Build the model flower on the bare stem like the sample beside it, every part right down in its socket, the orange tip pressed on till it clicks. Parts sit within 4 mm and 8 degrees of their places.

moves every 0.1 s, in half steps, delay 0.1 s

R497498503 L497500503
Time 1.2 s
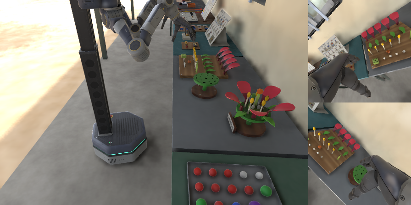C535 R543594543500600500599500517096t515488623i521606624m504606625r487607622l472604602e481589487 L531605652500600500401500483096t515512623i521394624m504394625r487393622l472396602e469599601

L495498506
L488498513
L474498531
L457498553
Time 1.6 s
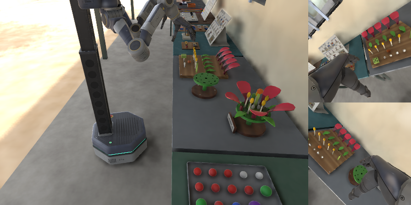C535 R544594543500600500599500517096t515488623i521606624m504606625r487607622l472604602e481589487 L529605654500600500401500483096t515512623i521394624m504394625r487393622l472396602e470599601

L443496567
L439496574e538474521
L439496574e544442508
L438496573e550424511
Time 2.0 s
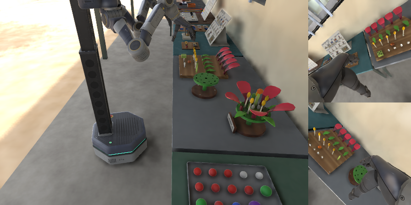C535 R543594543500600500599500517096t515488623i521606624m504606625r487607622l472604602e481589487 L518605668500600500401500483096t515512623i521394624m504394625r487393622l472396602e476598606

L438496573e555416523
R497498500 L439496574e557410539
L438498576e554406556
L438498576e549402570
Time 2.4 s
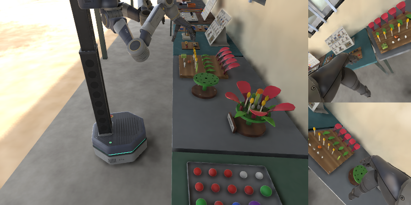C535 R544594543500600500599500517096t515488623i521606624m504606625r487607622l472604602e481589487 L503604686500600499401500483096t515512623i521394624m504394625r487393622l472396602e490574615

Re503500503 L439496572e540406578
L442496569e531418581
L455496554e518438569
L472498534e509464541
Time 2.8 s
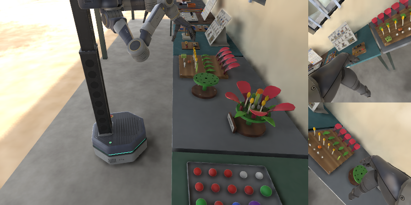C535 R543594543500600500599500517096t515488623i521606624m504606625r487607622l472604602e481589487 L492603699500600499401500483096t515512623i521394624m504394625r487393622l472396602e497559629

L485498516e502480518
hold
hold
hold
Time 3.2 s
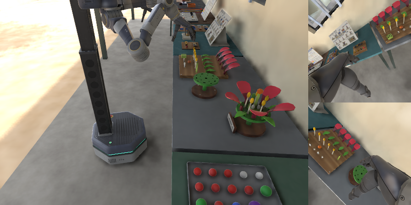C535 R543594543500600500599500517096t515488623i521606624m504606625r487607622l472604602e481589487 L490603702500600500401500483096t515512623i521394624m504394625r487393622l472396602e497553635

hold
hold
L496500502
L494500503
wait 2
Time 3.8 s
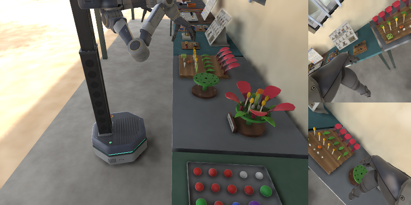C535 R543594543500600500599500517096t515488623i521606624m504606625r487607622l472604602e481589487 L490603702500600500401500483096t515512623i521394624m504394625r487393622l472396602e498553636

hold
Rm500498500
Ri498500500m500481499r500489501l500498501
Ri496500500m500456485r500458494l502476507
Ri495500500m502445462r502437467l506446496
Rm502460457r503450448l507440468
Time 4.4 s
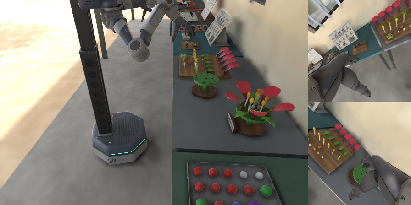C535 R543594543500600500599500517086t515488623i518605624m504571617r487576620l473588608e481589487 L490603702500600500401500483096t515512623i521394624m504394625r487393622l472396602e498553636

Ri498500500m502483470l505463455
Rr501497480l501490465
Rm500499494l500500486
Rm500500495r500501495l500501494
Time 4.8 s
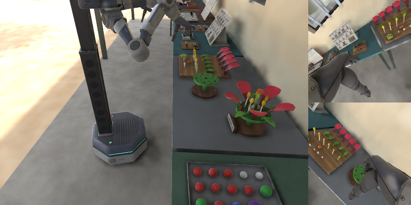C535 R543594543500600500599500517072t515488623i515605624m506543579r490539570l478538564e481589487 L490603702500600500401500483096t515512623i521394624m504394625r487393622l472396602e498553636

B502502499
Rr500500498 B508508495
Rr500500499 B516516490
L502504507499500501500 B524524485
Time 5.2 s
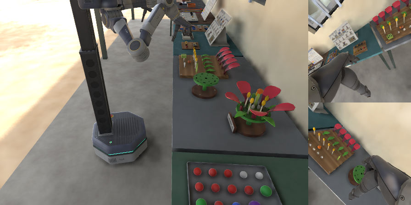C535 R544594543500600500599500516072t515488623i515606624m506543574r490540567l479539560e482589489 L491603702500600500401500484096t515512623i521394624m504394625r487393622l472396602e499553637

B531530481
B537536477
B542540474
B545543472
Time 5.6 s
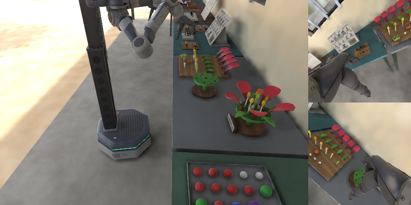C535 R553594552500600500600500510072t515488623i515606624m506543574r490540566l479539560e488589503 L511603715500600500400499490096t515512623i521394624m504394625r487393622l472396602e517554650

B547545471
B548545471
B547544472
B544542473
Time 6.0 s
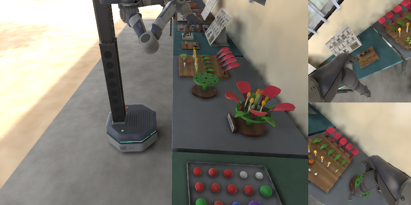C535 R565594561500600500600500502072t515488623i515606624m506543574r490540566l479539560e495589516 L535603726499600500400499498096t515512623i521394624m504394625r487393622l472396602e533553660

B540539475
B535534478
L494496497 B529528482
B522522486
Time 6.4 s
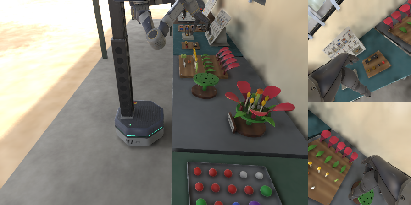C535 R578594571500600500600500493072t515488623i515606624m506543574r490540566l479539560e505589531 L563604738499600499400499507096t515512623i521394624m504394625r487393622l472396602e556553672

B514515491
B506507496
hold
hold
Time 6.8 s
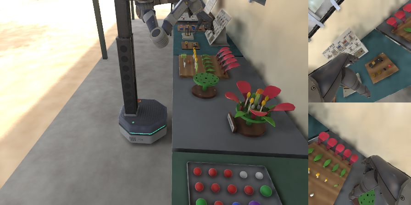C535 R582594573500600500600500491072t515488623i515606624m506543574r490540566l479539560e507589535 L570604741499600499400499509096t515512623i521394624m504394625r487393622l472396602e561553674

hold
hold
hold
hold
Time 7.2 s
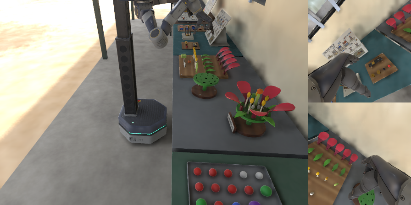C535 R581594572500600500600500491072t515488623i515606624m506543574r490540566l479539560e507589534 L569603739500600500400500509096t515512623i521394624m504394625r487393622l472396602e561553674

hold
hold
hold
R500498508500496500500t500502501i500498501
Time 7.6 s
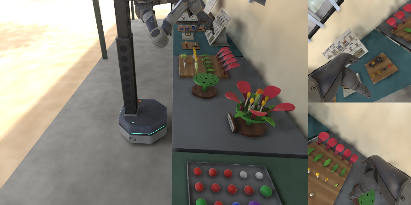C535 R582594573500600500600500491072t515488623i515606624m506543574r490540566l479539560e507589535 L570603740499600500400499509096t515512623i521394624m504394625r487393622l472396602e561553674

R504502520500488500500t500510502i500490502
R510512545500472500500t500512501i500488501
R518526572503456500500t500513501i500489500
R523550593503442500500i500494499
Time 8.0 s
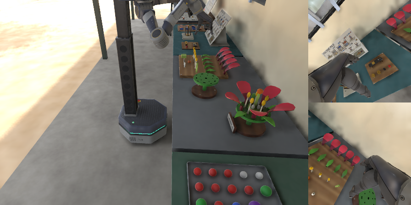C535 R584596579499600500600501506056t515497625i515593627m506543574r490540566l479539560e511592537 L570603740499600500400500509096t515512623i521394624m504394625r487393622l472396602e561553674

R526570604503434500500i500491499e531536531
R529582609503430500500t500503498i500489500
R529588609503430500500t500507499i500489500
R528590611503430500500t500510500i500488500
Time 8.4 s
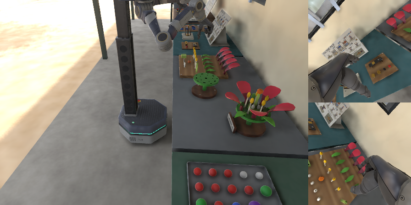C535 R589609599498600502588501548044t515504625i515583625m506543574r490540566l479539560e516598542 L570603740499600500400499509096t515512623i521394624m504394625r487393622l472396602e561553674

R528590611503430500500t500511500i500488500
R528590611503430500500t500511500i500495500
R528592608501430501500t500509500i500495500e571502571
R526592601501436501500i500499500e571496577
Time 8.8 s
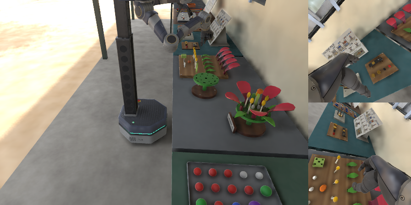C535 R596632626495600502546500589023t515519625i516571626m506543574r490540566l479539560e532603559 L570603740499600500400500509096t515512623i521394624m504394625r487393622l472396602e561553674

R523588590501444501500t501513497i502482495m500500499r500500499l500500499
R516578562503460500500t500502500i500498500m500501500r500501500l501500500
R507564534501478499500t501512497i501490497r500500499l500500499
R502544513t503528490i504477490m500500497r500500497l500500498
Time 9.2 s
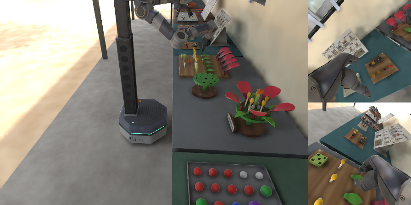C535 R601648641493600501512500599009t516528623i517560623m506543573r490540566l479539559e541604571 L570603740499600500400499509096t515512623i521394624m504394625r487393622l472396602e561553674

R499522501501498499500t499498501i498506501m500500501r500500501l500500501
R499506499i498515504l500500501
R497500500500500500500i498515504m500500502r500500502
hold
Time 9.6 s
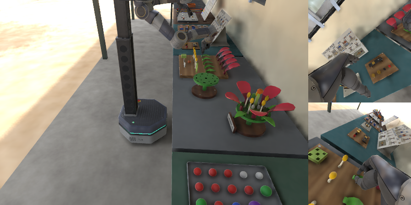C535 R601655643494600501509499600010t515529624i515564625m506544575r490540566l479539559e541606574 L570603740500600500400500509096t515512623i521394624m504394625r487393622l472396602e561553674

hold
hold
hold
hold
R496496499
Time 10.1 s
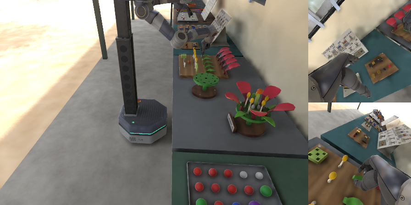C535 R601655643494600501508500600014t515526625i515567625m506544575r490540566l478539559e541605574 L570603740499600500400499509096t515512623i521394624m504394625r487393622l472396602e561553674

hold
hold
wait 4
R499504499
R500510500
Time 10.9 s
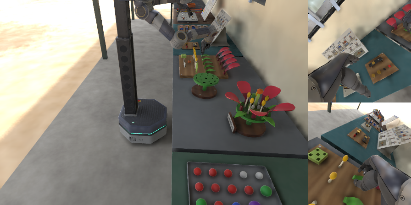C535 R601655643494600501508500600014t515526625i515567625m506544575r490540566l478539559e541606574 L570603740499600500400499509096t515512623i521394624m504394625r487393622l472396602e561553674

R499522501
R499530501
R500524500499500499500
R500512500
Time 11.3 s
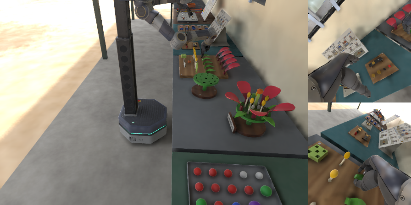C535 R601660643493600501509500600014t515526625i515567625m506544575r490540566l478539559e540607576 L570603740499600500400499509096t515512623i521394624m504394625r487393622l472396602e561553674

R497506500
hold
hold
hold
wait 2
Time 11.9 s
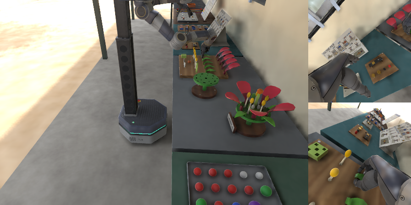C535 R601661643494600500509500600014t515526625i515567625m506544575r490540566l478539559e540608576 L570603740499600500400499509096t515512623i521394624m504394625r487393622l472396602e561553674

hold
R500496500t500506500i500496500
hold
Rt500506500i500496500
Rt500505500i500496500
Rt500505500i500496500
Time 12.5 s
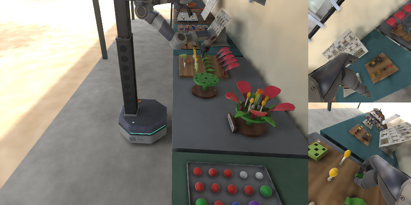C535 R601661643494600500509500600005t515533625i515562625m506544574r490540566l478539559e540607576 L570603740499600500400499509096t515512623i521394624m504394625r487393622l472396602e561553674

Rt500503500i500496500
Rt500501499i500499500
Rt501506498i501496499m500500499r500500499
Rt501510497i501492497m500500497r500500497l501500498
R497498500t501513496i502489496
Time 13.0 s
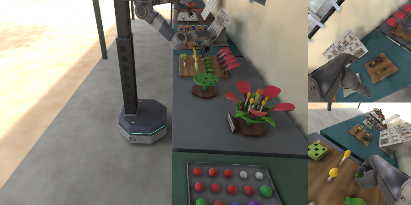C535 R601661643494600500509500600003t515534624i516560625m506544574r490540566l478539559e540607576 L570603740499600500400499509096t515512623i521394624m504394625r487393622l472396602e561553674

R497490500m500500497r500500497l501500497
R497476500m500500497r500500497e507488493
R499450499m500500497r500500497l501500498e509478487
R496428493500502500500m500500497r500500497l500500498e508474480
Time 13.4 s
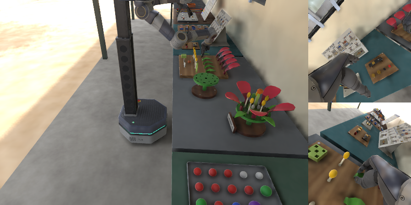C535 R601658643494600500508500600002t515535624i516559625m506544570r490540562l479539556e541606575 L570603740499600500400499509096t515512623i521394624m504394625r487393622l472396602e561553674

R491414475500512500500e496478463
R484412452500526500500m500500497r500500497l500500498e478486447
R477420422500542500500e452498428
R469436395500554500500m500500497r500501498l500501498e429508418
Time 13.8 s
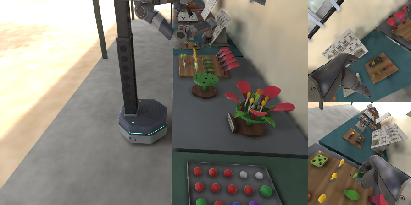C535 R599637633495600501527500596002t515535624i516559625m506544566r491540558l479539553e536602563 L570603740499600500400499509096t515512623i521394624m504394625r487393622l472396602e561553674

R465462382500562500500e409520424
R464484380499564499500t502511497m500501497r499501499l500501499e400528440
R464496380499564499500e399530456
R463500381499564501500e401528468
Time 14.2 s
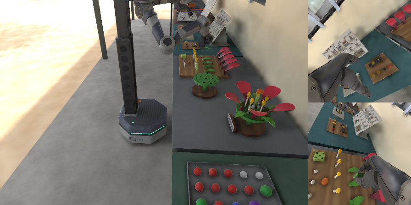C535 R593632610497600503564500577002t515535624i516559625m506545563r490541557l479541552e520606551 L570603740499600500400500509096t515512623i521394624m504394625r487393622l472396602e561553674

R465500382499564501500r500501499l500501499e407526482
R466500381497564500500e415524492
R464500380497564500500e422520499
R464500380497564500500r500502499e431516504
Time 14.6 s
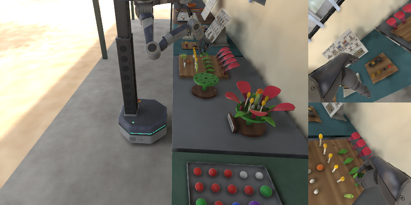C535 R585632583499600503593500537002t515535624i516559625m506545563r490542556l478542551e499613546 L570603740499600500400499509096t515512623i521394624m504394625r487393622l472396602e561553674

R466500381497566500500e444514508
R466498381499566501500e454510509
R466498381497564503500e463506507
R467500379496564502500e473504505
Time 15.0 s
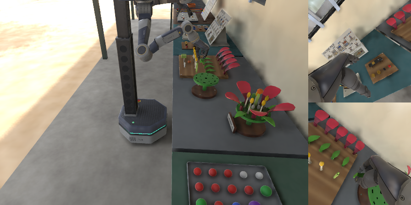C535 R577632553500600503598501483002t515535624i516559625m506545563r490543556l478542551e483616548 L570603740499600500400500509096t515512623i521394624m504394625r487393622l472396602e561553674

R467500379497564500500e482502502
R466498381499564501500e490498496
R466498381497564503500e498492493
R466500384497562503500e505488488
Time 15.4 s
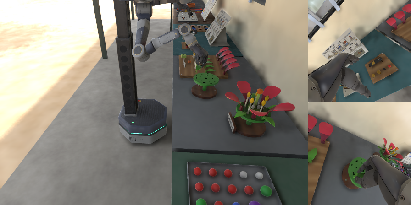C535 R571632530500600502582501443002t515535624i516559625m506545563r490543556l478542551e480617548 L570603740499600500400499509096t515512623i521394624m504394625r487393622l472396602e561553674

R471500399499556501500e507488487
R476502420497544500500e511490488
R485508451497528500500e508494494
R492512479499512501500
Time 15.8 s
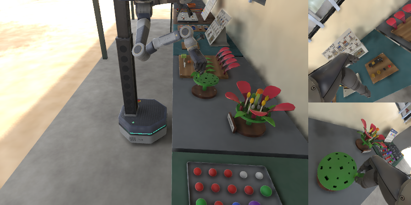C535 R566633509500600501555501416002t515535624i516559625m506545563r490543556l478542551e480615546 L570603740499600500400499509096t515512623i521394624m504394625r487393622l472396602e561553674

R497510494499504501500
R499506501
hold
hold
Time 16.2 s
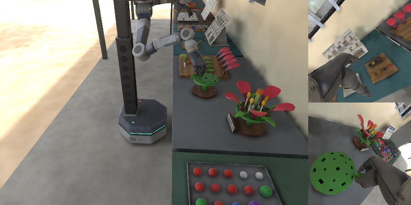C535 R565636507499600501552501415002t515535624i516559625m506545563r490543556l478542551e481615546 L570603740499600500400500509096t515512623i521394624m504394625r487393622l472396602e561553674

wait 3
R499498504
hold
R499498504
hold
hold
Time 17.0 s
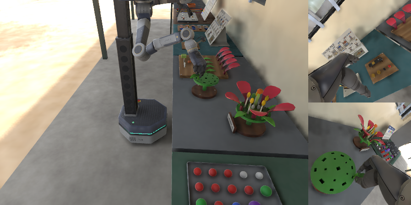C535 R565636508499600501552501415002t515535624i516559625m506545563r490543556l478542551e481615546 L570603740499600500400499509096t515512623i521394624m504394625r487393622l472396602e561553674

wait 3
R497504503
R497510503
R499510501
R497508500499500499500
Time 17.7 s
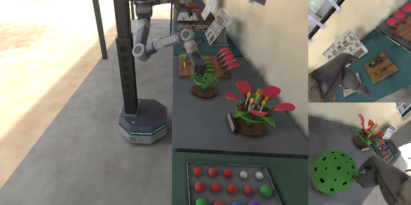C535 R565637508499600501552501415002t515535624i516559625m506545563r490543556l478542551e481616547 L570603740499600500400499509096t515512623i521394624m504394625r487393622l472396602e561553674

R497508503494502497500
R496506507490504496500
hold
hold
